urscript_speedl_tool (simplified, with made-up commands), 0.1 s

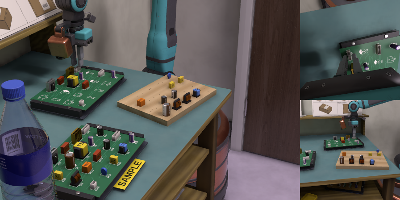R -260 678 1578, 0 100 0, 92 0 -39, 15. Camera 1582, -1 46 89, 100 2 0

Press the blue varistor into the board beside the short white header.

speedl(in_tool([0.044, 0.185, -0.001, 0.00, 0.00, 0.19]), a=5)
rq_move(219)
